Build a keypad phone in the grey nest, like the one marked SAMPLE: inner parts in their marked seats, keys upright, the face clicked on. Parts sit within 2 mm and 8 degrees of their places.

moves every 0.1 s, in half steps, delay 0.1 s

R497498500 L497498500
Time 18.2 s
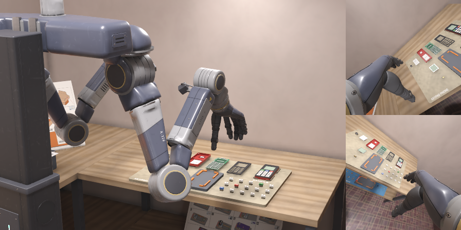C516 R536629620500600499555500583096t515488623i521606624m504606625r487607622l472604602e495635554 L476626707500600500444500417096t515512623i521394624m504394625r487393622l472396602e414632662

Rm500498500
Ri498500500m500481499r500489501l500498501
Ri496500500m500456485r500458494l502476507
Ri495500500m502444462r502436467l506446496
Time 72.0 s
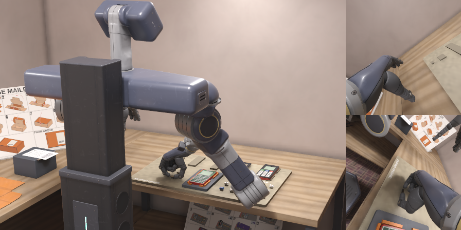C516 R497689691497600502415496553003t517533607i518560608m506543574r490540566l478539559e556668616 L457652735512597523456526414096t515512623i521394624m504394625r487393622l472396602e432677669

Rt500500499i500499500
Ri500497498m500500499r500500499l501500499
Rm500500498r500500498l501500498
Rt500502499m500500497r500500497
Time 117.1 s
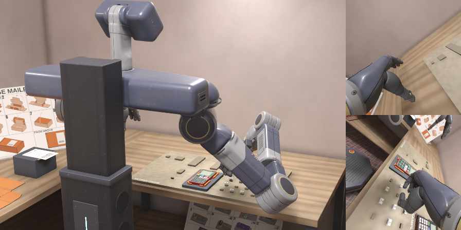C516 R556680666502600503413501550005t518532606i518562608m507544574r490540566l479539560e570658585 L457652735512597523456526414096t515512623i521394624m504394625r487393622l472396602e432677669

R574502465499500508500e510482480
R551504475498500504500
R528506487498500501500
R509506496
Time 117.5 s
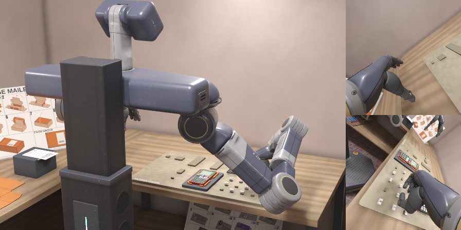C516 R569681661497600502414496550005t518532606i518562608m507544574r490540566l479539560e571656582 L457651735512597523456526414096t515512623i521394624m504394625r487393622l472396602e432677669

hold
hold
R497500500
hold
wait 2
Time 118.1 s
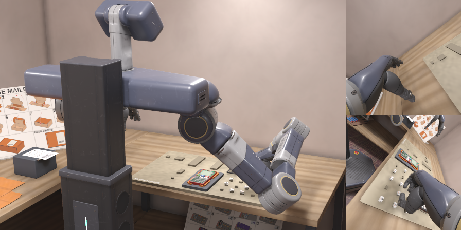C516 R569682661498600502414497550005t518532606i518562608m507544574r490540566l479539560e571656582 L457652735512597523456526414096t515512623i521394624m504394625r487393622l472396602e432677669

R499510498
R498520497
R498522497
R499520498
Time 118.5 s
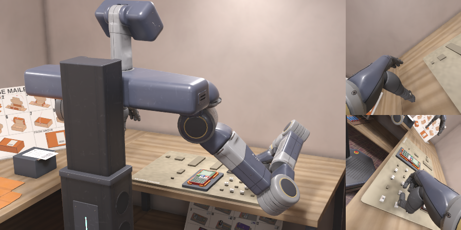C516 R569686661497600502413497550005t518532606i518562608m507544574r490540566l479539560e569657582 L457652735512597523456526414096t515512623i521394624m504394625r487393622l472396602e432677669

R499514498
R497508500500500500500
hold
hold
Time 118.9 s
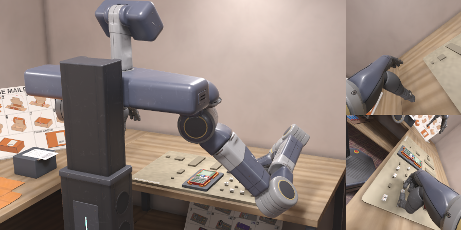C516 R569688661497600502414497550005t518532606i518562608m507544574r490540566l479539560e569658582 L457652735512597523456526414096t515512623i521394624m504394625r487393622l472396602e432677669

Rt500504500i501495500
Rt500505500
Ri501494500
Rt500499500i500499499
Rt500500499i500497498m500500499r500500499l500500499
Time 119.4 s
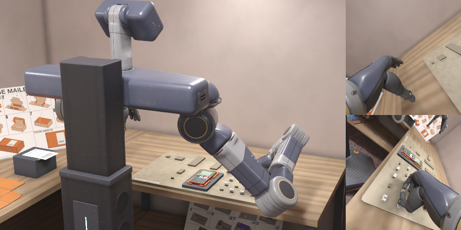C516 R569688661497600502414497550001t518535607i519558609m507544574r490540566l479539560e569658582 L457652735512597523456526414096t515512623i521394624m504394625r487393622l472396602e432677669

Ri500498498m500500497r500500497l500500498
Rt500502498i500498499l500500497
Rm500500497r500500497
Rt500502499
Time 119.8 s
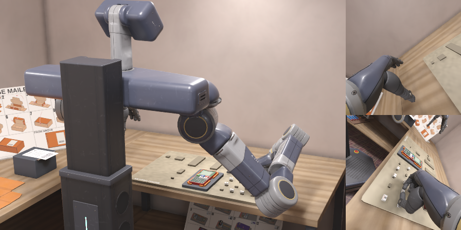C516 R569688661497600502414497550001t518534606i518558608m507544571r490540563l479539557e569658582 L457652735512597523456526414096t515512623i521394624m504394625r487393622l472396602e432677669

Rl500501499
Rr500501499
R499498498
R499492498
